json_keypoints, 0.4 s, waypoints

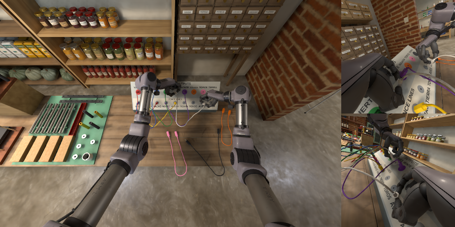R 614 -211 907, -10 45 -89, 63 72 29, 3, tips 15 34 108, 22 58 109, 5 45 62, -12 43 55, -28 41 50. L 666 -36 956, -10 -47 -88, -61 72 -32, 3, tips 15 -34 109, 22 -57 109, 5 -46 62, -12 -43 55, -28 -41 51. Base. Head 0 63. Camera 223 0 1538, 45 0 -89, 0 -100 0
{"right": {"points": [626.3, -265.6, 1013.6, 606.9, -219.3, 904.0, 621.1, -203.1, 910.6], "thumb": [15.3, 34.0, 108.1], "index": [21.9, 58.1, 109.2], "middle": [5.0, 45.0, 62.2], "ring": [-11.8, 43.4, 55.3], "little": [-27.9, 40.9, 50.4]}, "left": {"points": [677.1, 20.8, 1061.2, 658.7, -27.9, 952.5, 672.6, -44.1, 959.8], "thumb": [15.2, -33.7, 108.8], "index": [21.8, -56.9, 109.2], "middle": [5.0, -45.7, 62.4], "ring": [-11.8, -43.2, 55.3], "little": [-27.9, -41.0, 50.5]}, "base": [0.0, 0.0, 0.000], "head": [-0.001, 1.099]}

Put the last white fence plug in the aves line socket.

{"right": {"points": [626.3, -262.7, 1010.4, 614.4, -218.9, 898.8, 627.1, -204.7, 904.8], "thumb": [18.2, 42.9, 103.5], "index": [21.9, 51.0, 106.0], "middle": [5.0, 44.5, 62.8], "ring": [-11.6, 42.8, 55.6], "little": [-27.6, 40.6, 50.4]}, "left": {"points": [677.2, 18.4, 1057.0, 665.8, -28.4, 946.6, 678.2, -42.7, 953.2], "thumb": [17.5, -42.9, 105.0], "index": [21.3, -47.8, 103.8], "middle": [5.0, -45.7, 62.5], "ring": [-11.7, -43.2, 55.2], "little": [-27.6, -40.6, 50.0]}, "base": [-0.2, 0.1, 0.000]}
